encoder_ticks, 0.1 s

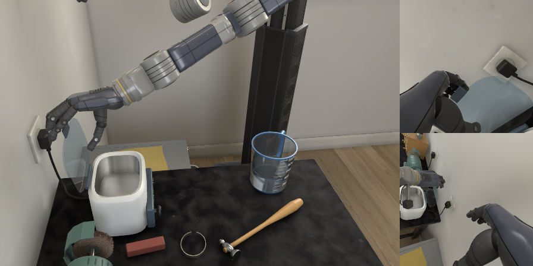R joints -24 69 32 97 -33 -116 -26, 541 -201 454, 0 0 -100, 100 0 0, 96, tips 15 -12 123, 21 106 124, 4 106 125, -13 107 122, -28 104 102. L joints -23 67 57 17 6 -21 -83, 797 -39 225, 54 -7 -84, -63 63 -46, 64, tips 15 -7 124, 21 -86 126, 4 -86 125, -12 -87 122, -27 -89 109. Torso joints 693. Camera 1125 531 670, -66 -48 -57, -60 80 2
1774,2829,2409,3154,1671,734,1749,96,15,-12,123,21,106,124,4,106,125,-13,107,122,-28,104,102,1784,2815,2694,2243,2112,1804,1107,64,15,-7,124,21,-86,126,4,-86,125,-12,-87,122,-27,-89,109,693

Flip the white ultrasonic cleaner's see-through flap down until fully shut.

1774,2829,2409,3156,1670,733,1749,96,15,-12,123,21,106,124,4,106,125,-13,107,122,-28,104,102,1741,2779,2699,2367,2116,1731,1124,50,15,-18,124,21,-76,126,4,-75,125,-12,-76,122,-27,-80,109,693
